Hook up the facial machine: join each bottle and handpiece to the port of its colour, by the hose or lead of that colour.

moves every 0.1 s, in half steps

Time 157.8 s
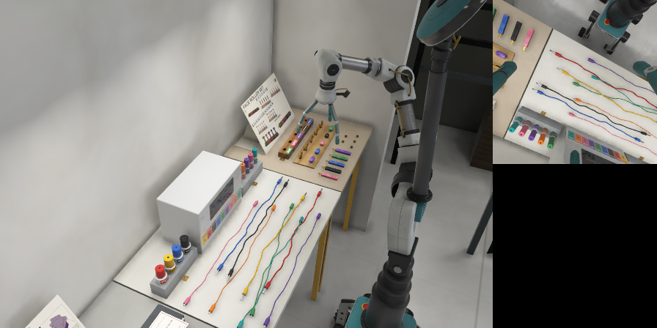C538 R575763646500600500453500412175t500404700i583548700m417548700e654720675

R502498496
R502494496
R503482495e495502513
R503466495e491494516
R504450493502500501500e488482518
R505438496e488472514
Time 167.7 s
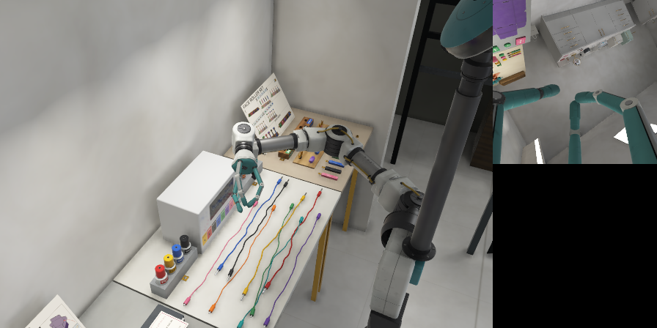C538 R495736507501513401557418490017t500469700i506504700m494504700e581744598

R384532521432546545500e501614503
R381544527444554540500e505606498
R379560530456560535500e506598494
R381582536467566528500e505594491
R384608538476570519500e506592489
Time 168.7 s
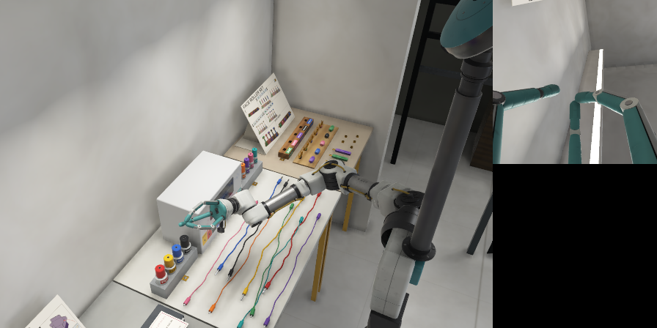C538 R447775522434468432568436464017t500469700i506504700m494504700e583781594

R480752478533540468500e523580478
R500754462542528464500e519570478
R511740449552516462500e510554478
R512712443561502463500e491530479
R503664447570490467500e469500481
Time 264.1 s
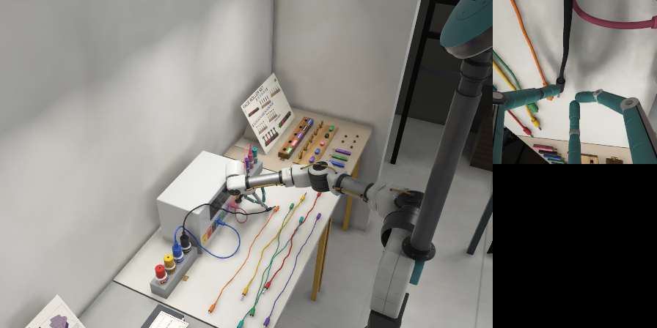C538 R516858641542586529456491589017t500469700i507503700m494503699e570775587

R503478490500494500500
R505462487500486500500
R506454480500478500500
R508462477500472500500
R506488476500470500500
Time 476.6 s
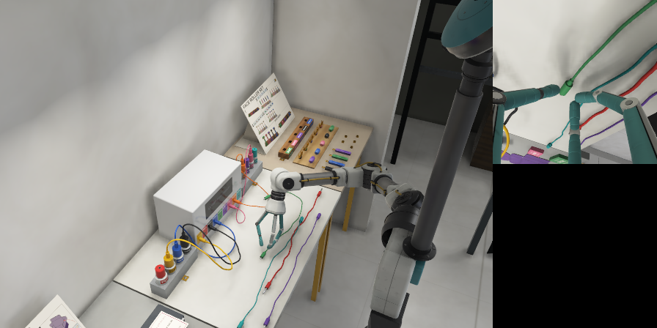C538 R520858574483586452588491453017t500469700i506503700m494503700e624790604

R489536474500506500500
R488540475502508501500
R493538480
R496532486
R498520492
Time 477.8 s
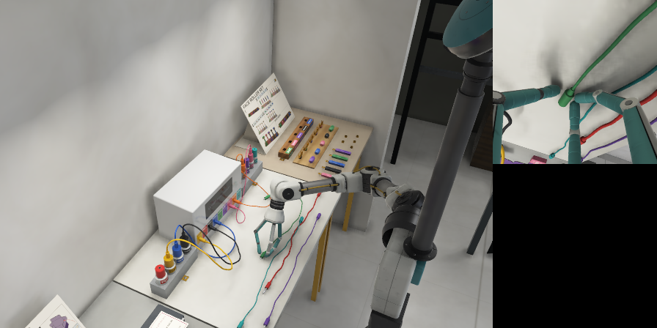C538 R518866570480586454586492450016t500470699i505503700m494503700e624793602

hold
R503506495t500505500
Rt500505500
Rt500505500
Rt500505500
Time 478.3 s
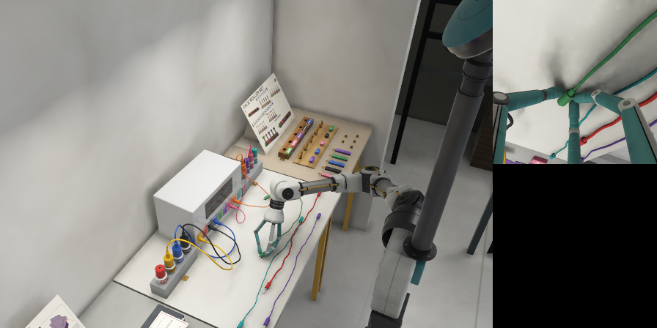C538 R518866571480586454586493450011t500475700i505502700m495502701e623793602

Rt500505500
Rt500501500
Rt500512496i484491492m518491491
Rt500524491i470483483m532483482
R505500496t500533487i460478474m542478473
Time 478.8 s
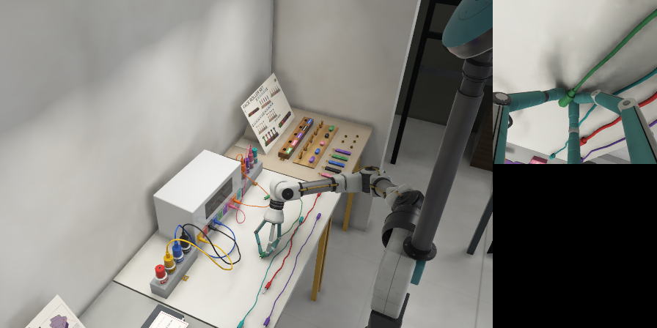C538 R518866570481586453586492450007t500479698i504501699m496501699e623793602

R505478498t500531488m541478474
R504448505
R504414518499504502500t500526491i464479478m537480477
R504394531500510504500t500519494i471484484m530484483
R509382550500520509500
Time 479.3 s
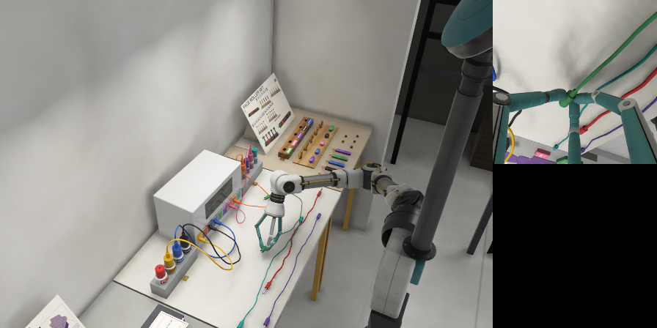C538 R518857573480586454585492448006t500480698i503502699m497501699e625789604

R512378566497530514500
R514378580497538519500
R514382587496544520500t500521493i469482483m532483482
R514386592496546520500t500520494i471483484m530484483
R514386592496546520500
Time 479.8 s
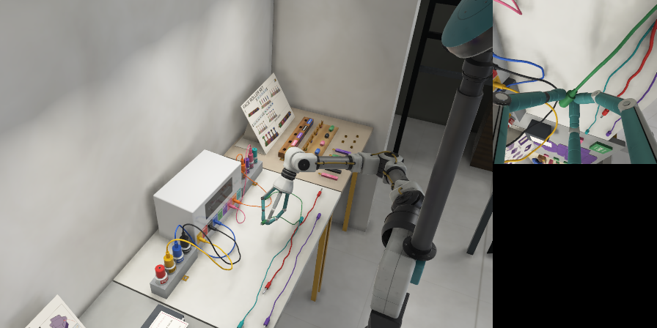C538 R519833589459582460570500429006t500480698i504502699m497501699e640778607

R514386592496546520500
R512386591498546521500
R512386591498546521500
R512388591498546521500
R512388591498546521500
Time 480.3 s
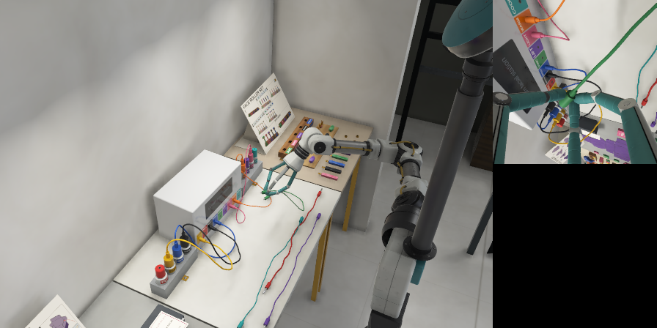C538 R520811609437574475544506410006t500480698i504502699m497501699e655765607

R512388591498546521500
R511388590498546521500
R508390591497546523500
R508390591497546523500
R507390592497546523500
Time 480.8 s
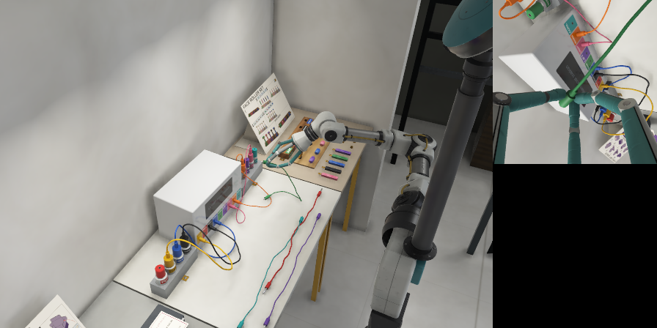C538 R521789629423563495513508401006t500480698i504502699m497501699e664756605

R507390592498548521500
R505390591498548521500
R505392591498548521500
R505390591498546521500
R505388587498546521500
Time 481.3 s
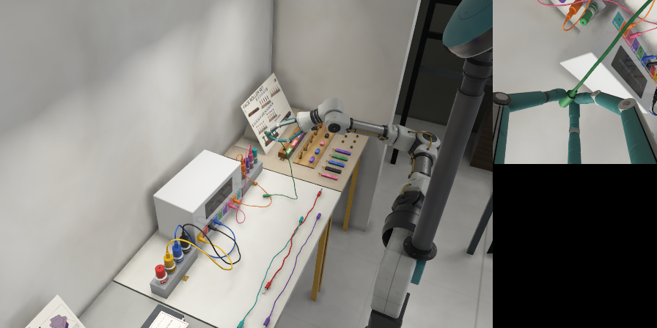C538 R522767650417552520480505402006t500480698i504502699m497501699e666754605

R506386581498546521500
R506378569500538525500e474510511
R509370555505528525500e477504508
R511364538509518525500e484500505
R513364523510508524500e486494506
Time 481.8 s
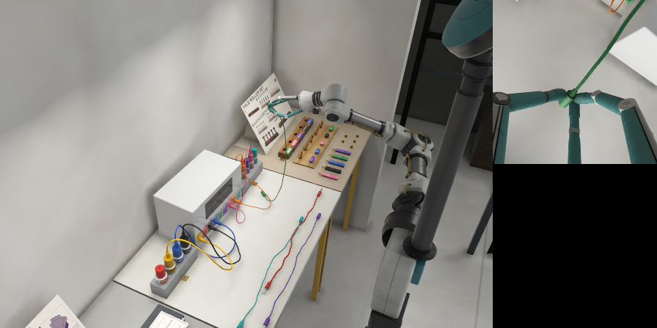C538 R523743665417538540457501410006t500480698i504502699m497501699e660756607

R511374513510504524500e486496504
R512388507510502519500e489498503
R519410503507500513500e494492503
R525430500e503490499
R532442499503500504500e508488498
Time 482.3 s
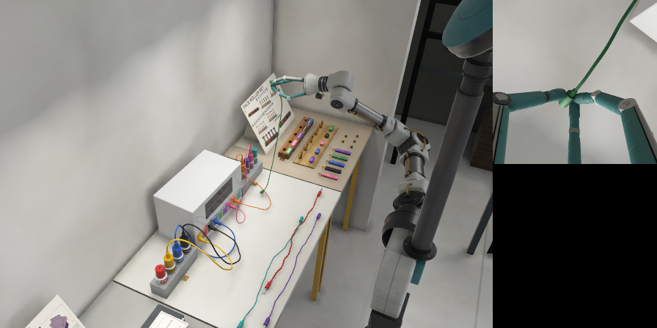C538 R526721668414527543455500411006t500480698i504502699m497501699e657755607

R535448498e510488499
R537450499
R537450499
R537450499
R535452498
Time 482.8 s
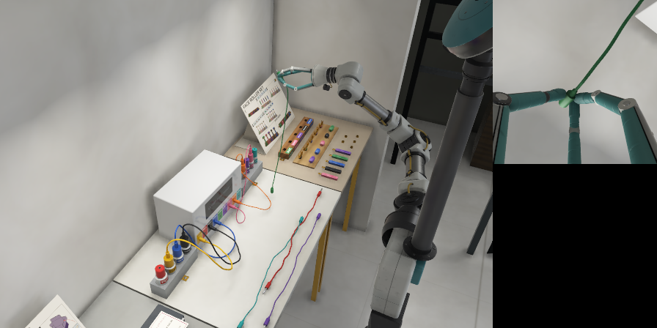C538 R533712669414526543455500411006t500480698i504502699m497501699e658753607

R532452499
R530456498
R522470498
hold
R505492496
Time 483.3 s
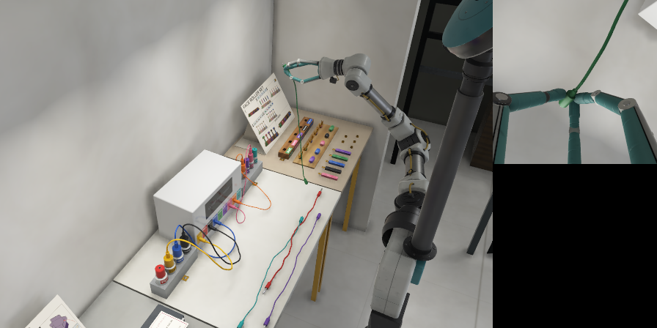C538 R538705669414526543455500411006t500480698i504502699m497501699e657752607

hold
hold
hold
hold
hold
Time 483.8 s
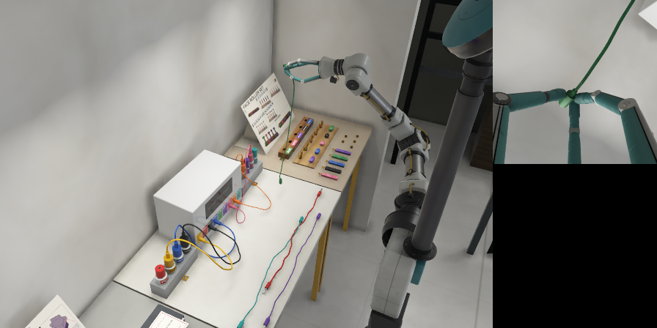C538 R538705669414526543455500411006t500480698i504502699m497501699e657752608

R500494496
hold
hold
hold
hold
